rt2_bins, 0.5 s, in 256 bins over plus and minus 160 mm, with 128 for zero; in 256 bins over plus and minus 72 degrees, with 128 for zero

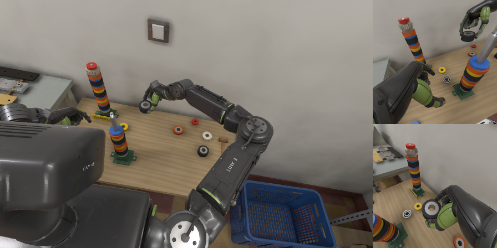R 539 -17 233, -24 44 -87, 88 48 0, 34, tips 15 12 124, 15 77 125, 6 45 63, -10 42 56, -22 42 51. L 392 204 197, -2 -47 -88, -100 5 0, 47, tips 15 -4 124, 15 -89 125, 7 -43 74, -10 -40 66, -22 -39 59. Base. Camera -17 -174 868, 61 -3 -79, 11 -99 13

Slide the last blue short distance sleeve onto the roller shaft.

0 75 155 200 128 127 143 206 128 128 128 128 128 128 128 128 128 128 128 128 128 128 128 100 190 69 133 128 162 131 128 128 128 128 128 128 128 128 128 128 128 128 128 128 128 128 128 128
